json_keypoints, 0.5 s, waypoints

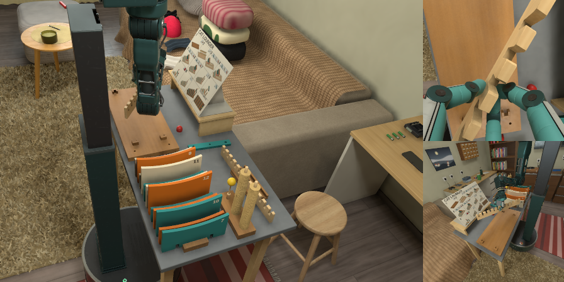R 146 378 986, 11 19 -97, 85 -53 -1, 5, tips 0 -19 153, 5 3 151, -6 3 150. Base. Camera -171 -1108 2014, 32 68 -66, 93 -34 11
{"arm": {"points": [132.9, 354.3, 1103.2, 135.6, 384.3, 986.3, 156.8, 371.0, 986.1], "thumb": [0.0, -19.5, 152.5], "index": [5.4, 3.1, 151.2], "middle": [-5.8, 3.4, 149.8]}, "base": [0.0, 0.0, 0.000]}

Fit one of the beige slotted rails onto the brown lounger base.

{"arm": {"points": [226.6, 358.8, 1031.0, 211.1, 390.7, 915.4, 241.2, 387.0, 914.3], "thumb": [0.0, 3.8, 140.0], "index": [-17.5, -9.9, 132.3], "middle": [15.1, -8.6, 133.8]}}
